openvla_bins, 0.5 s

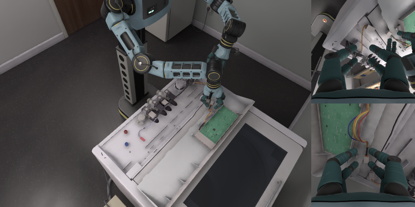R 282 -2 1008, 18 61 77, -89 -22 39, 24, tips 19 -20 131, 19 20 131, -19 20 131, -19 -20 131. L 286 -175 1033, -28 71 65, 12 70 -70, 27, tips 19 21 131, 19 -21 131, -19 -21 131, -19 21 131. Camera 1902, 2 -54 -84

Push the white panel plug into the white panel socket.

128 128 128 128 128 128 54 128 128 128 128 128 128 128 128 128 128 128 128 134 144 135 157 97 71 61 128 128 128 128 128 128 128 128 128 128 128 128
